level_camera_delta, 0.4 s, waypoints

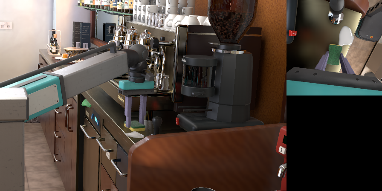R -9 463 1727, 0 100 0, -90 0 -44, 45. Camera 483, 1 20 98, 100 -5 0

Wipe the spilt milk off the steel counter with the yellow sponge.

R501501495500500500498
